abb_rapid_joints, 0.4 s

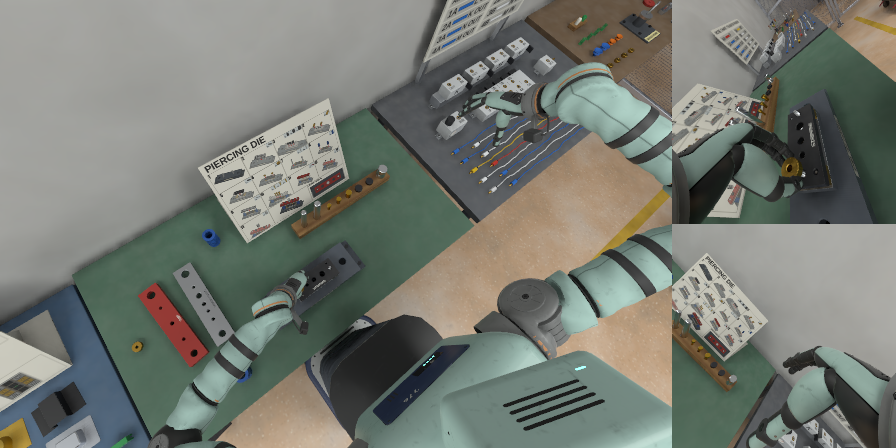R joints 43 128 -29 111 136 -67 33, 376 -441 1303, 0 0 -100, 100 0 0, 81, tips 13 -10 103, 20 89 104, 5 90 105. L joints 49 48 -66 117 67 -61 35, 379 54 948, 0 0 -100, -49 87 0, 21, tips 13 -22 104, 20 -56 106, 5 -56 105. Torso joints 355. Base. Camera 243 118 1844, 24 -28 -93, -61 -79 8
T_ROB_R: MoveAbsJ [42.7,127.6,-29.3,110.6,135.9,-67.2,32.6], vmax, fine, tool0;
T_ROB_R: g_MoveTo 80.6;
T_ROB_R: Set_thumb [12.6,-10.4,103.3];
T_ROB_R: Set_index [19.9,88.9,104.3];
T_ROB_R: Set_middle [5.3,89.6,105.3];
T_ROB_L: MoveAbsJ [48.7,47.9,-65.9,117.0,66.8,-60.9,34.8], vmax, fine, tool0;
T_ROB_L: g_MoveTo 21.3;
T_ROB_L: Set_thumb [12.9,-22.3,104.2];
T_ROB_L: Set_index [19.6,-56.3,105.6];
T_ROB_L: Set_middle [5.3,-56.0,104.8];
Set_torso [355.0];
Set_base [0.0,0.0,0.0];

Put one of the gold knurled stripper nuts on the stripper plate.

T_ROB_R: Set_thumb [12.6,-10.3,103.3];
T_ROB_R: Set_index [20.0,88.9,104.3];
T_ROB_R: Set_middle [5.4,89.6,105.3];
T_ROB_L: MoveAbsJ [47.6,47.1,-66.4,115.7,65.3,-59.9,33.9], vmax, fine, tool0;
T_ROB_L: g_MoveTo 6.7;
T_ROB_L: Set_thumb [13.6,-33.3,101.3];
T_ROB_L: Set_index [18.8,-48.9,104.2];
T_ROB_L: Set_middle [5.2,-52.2,103.6];
Set_base [0.1,-0.1,0.0];
